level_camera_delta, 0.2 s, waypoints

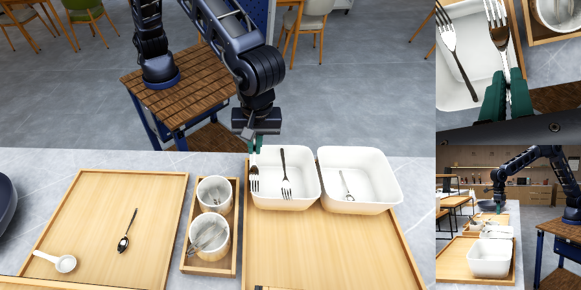R 57 473 403, 0 100 -3, -100 0 8, 7. Camera 674, -6 74 67, 100 8 0

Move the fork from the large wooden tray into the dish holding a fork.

R541499518516500498499
